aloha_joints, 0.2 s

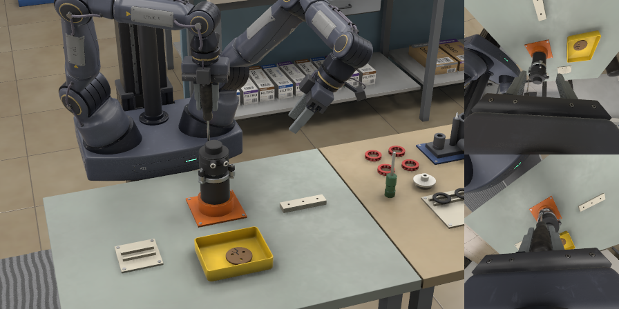R joints -38 31 17 81 -21 86 83, 363 67 283, 0 0 -100, 42 91 0, 29. L joints 26 31 29 65 -2 99 -108, 486 250 269, -19 -54 -82, 94 -34 0, 61. Torso joints 531. Base. Camera 1968 -352 1146, -82 24 -52, 30 95 -2
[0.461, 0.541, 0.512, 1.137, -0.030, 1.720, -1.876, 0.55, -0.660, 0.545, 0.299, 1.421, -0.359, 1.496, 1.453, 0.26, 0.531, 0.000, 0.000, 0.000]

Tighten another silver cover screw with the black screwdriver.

[0.461, 0.540, 0.512, 1.137, -0.030, 1.721, -1.876, 0.55, -0.661, 0.542, 0.300, 1.417, -0.359, 1.502, 1.443, 0.17, 0.531, 0.000, 0.000, 0.000]
